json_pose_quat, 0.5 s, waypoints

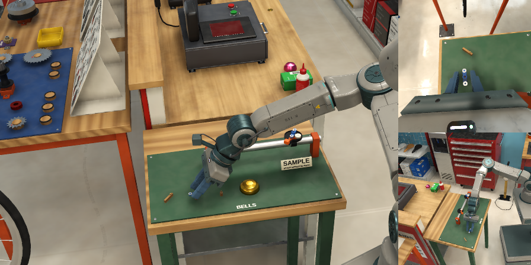R 588 258 33, 21 56 -80, 93 -36 0, 27. Camera -450 691 1080, 73 -32 -60, -46 -89 -8
{"arm": {"position": [0.588, 0.258, 0.033], "rotation": [0.178, -0.783, -0.537, -0.257], "gripper": 0.027}}

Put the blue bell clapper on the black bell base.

{"arm": {"rotation": [0.178, -0.783, -0.537, -0.258], "gripper": 0.000}}
